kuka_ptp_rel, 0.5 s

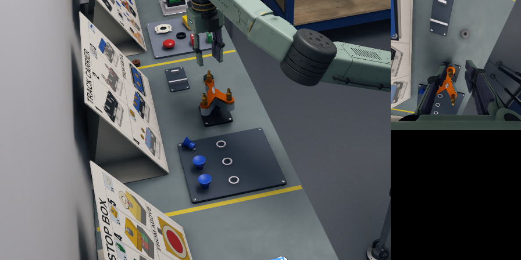R joints -14 114 82 80 67 101 6, 702 -270 135, 0 0 -100, -97 -25 0, 41. Torso joints 585. Camera 929 915 923, -11 -75 -66, -97 21 -8

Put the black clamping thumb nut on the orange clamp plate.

PTP_REL {A1 9.68, A2 -3.08, A3 7.76, A4 -2.47, A5 2.25, A6 -6.57, A7 -22.67}
